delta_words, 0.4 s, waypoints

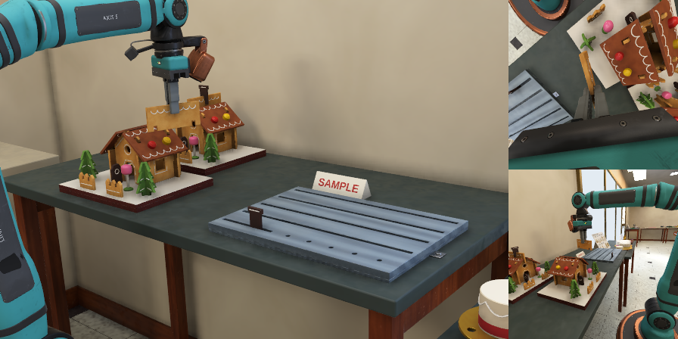R -201 265 1524, 0 100 0, -49 0 87, 7. Camera 474, -1 27 96, 100 4 0

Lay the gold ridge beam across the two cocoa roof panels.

R left 95 up 9 away 105 ccw 20 open 1
